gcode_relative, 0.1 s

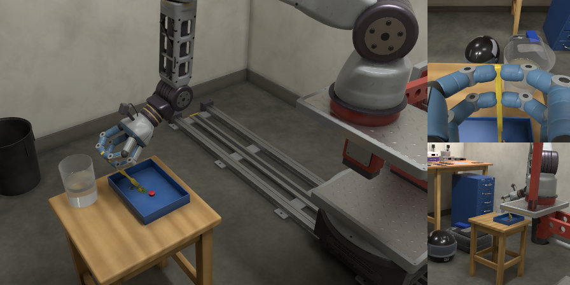R 835 -364 596, 88 5 -47, 6 -100 1, 2, tips 18 -9 130, 18 9 130, -18 9 130, -18 -9 130. Camera 1126 491 1255, -49 -66 -57, -80 59 0

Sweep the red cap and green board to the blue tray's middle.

G91 G1 X2.0 Y-2.0 Z4.9 A0.0 B0.4 C-0.3 S0.0
